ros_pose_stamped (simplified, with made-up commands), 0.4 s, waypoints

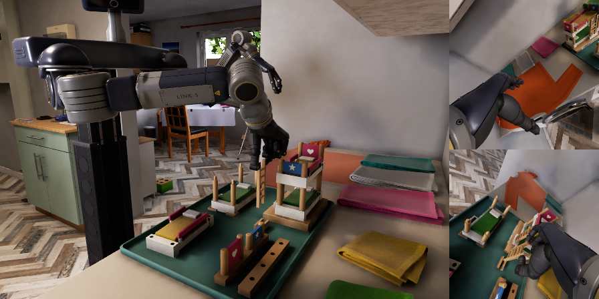R 597 -52 154, 1 0 -100, 0 100 0, 17, tips 17 24 107, 17 68 108, 6 44 65, -10 41 58, -22 40 53. L 350 454 311, 0 0 -100, -100 0 0, 96, tips 15 12 123, 21 -106 124, 4 -106 125, -13 -107 122, -28 -104 102. Base. Camera 888 -669 374, -53 81 -25, 84 54 -1
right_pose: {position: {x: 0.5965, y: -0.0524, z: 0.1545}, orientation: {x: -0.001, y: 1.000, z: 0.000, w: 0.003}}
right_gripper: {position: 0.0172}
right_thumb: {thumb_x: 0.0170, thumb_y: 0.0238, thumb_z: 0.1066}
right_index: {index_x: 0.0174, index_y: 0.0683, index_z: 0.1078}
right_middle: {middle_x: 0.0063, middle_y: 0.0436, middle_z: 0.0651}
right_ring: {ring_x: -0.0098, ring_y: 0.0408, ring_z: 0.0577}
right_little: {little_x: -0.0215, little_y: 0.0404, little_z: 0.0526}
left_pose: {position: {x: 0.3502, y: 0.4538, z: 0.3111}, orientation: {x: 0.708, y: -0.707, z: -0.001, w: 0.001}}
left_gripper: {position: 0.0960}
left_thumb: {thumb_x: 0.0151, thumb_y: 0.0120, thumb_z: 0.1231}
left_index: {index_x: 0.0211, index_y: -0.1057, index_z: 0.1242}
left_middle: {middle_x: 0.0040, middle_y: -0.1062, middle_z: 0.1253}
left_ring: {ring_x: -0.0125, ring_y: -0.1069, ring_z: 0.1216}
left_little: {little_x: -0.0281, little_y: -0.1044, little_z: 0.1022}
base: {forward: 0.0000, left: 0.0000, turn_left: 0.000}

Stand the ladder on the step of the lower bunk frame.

right_pose: {position: {x: 0.5316, y: 0.0071, z: 0.1664}, orientation: {x: -0.001, y: 1.000, z: 0.000, w: 0.002}}
right_gripper: {position: 0.0026}
right_thumb: {thumb_x: 0.0167, thumb_y: 0.0269, thumb_z: 0.1052}
right_index: {index_x: 0.0182, index_y: 0.0627, index_z: 0.1060}
right_middle: {middle_x: 0.0063, middle_y: 0.0446, middle_z: 0.0624}
right_ring: {ring_x: -0.0100, ring_y: 0.0411, ring_z: 0.0571}
right_little: {little_x: -0.0213, little_y: 0.0409, little_z: 0.0514}
left_pose: {position: {x: 0.3500, y: 0.4541, z: 0.3108}, orientation: {x: 0.708, y: -0.707, z: -0.001, w: 0.000}}
base: {forward: -0.0001, left: 0.0000, turn_left: 0.000}
